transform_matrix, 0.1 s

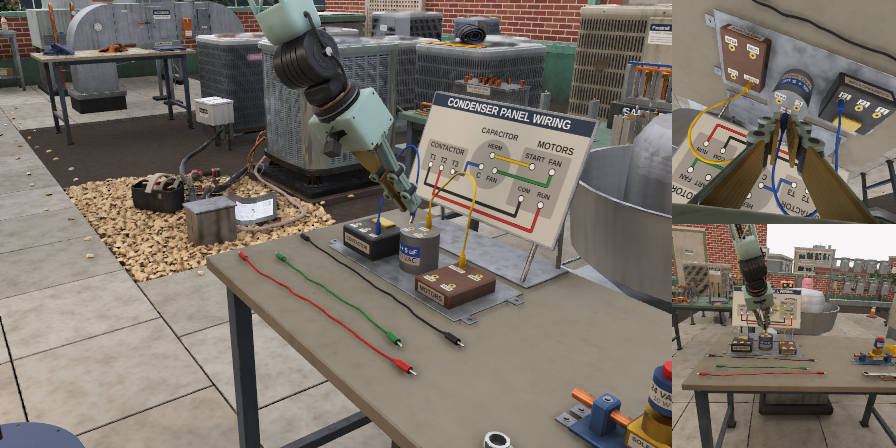R 837 -510 156, 57 -13 -81, -10 97 -23, 10. Base. Camera 105 -1343 535, 52 77 -36, 83 -56 -1
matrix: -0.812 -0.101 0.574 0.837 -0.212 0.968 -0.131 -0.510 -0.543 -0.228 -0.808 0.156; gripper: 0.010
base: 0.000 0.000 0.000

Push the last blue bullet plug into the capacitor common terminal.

matrix: -0.753 -0.039 0.657 0.842 -0.104 0.993 -0.060 -0.504 -0.650 -0.113 -0.751 0.150; gripper: 0.000
